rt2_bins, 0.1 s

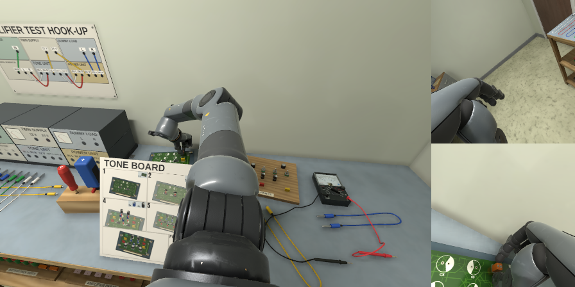R 310 -804 34, -4 -1 -100, -27 -96 3, 5, tips 16 31 123, 25 62 125, 6 44 68, -13 41 61. L 556 242 384, 0 0 -100, -100 0 0, 96, tips 17 13 122, 29 -106 123, 6 -107 125, -18 -107 121. Base. Head -83 35. Camera 61 -87 608, 10 -81 -58, -99 -12 0

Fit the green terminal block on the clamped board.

0 128 128 130 128 128 128 241 128 128 128 128 128 128 128 128 129 128 128 128 128 128 128 128 128 128 0 128 128 128 128 128 128 128 128 128 128 128 128 128 128 128 128 128
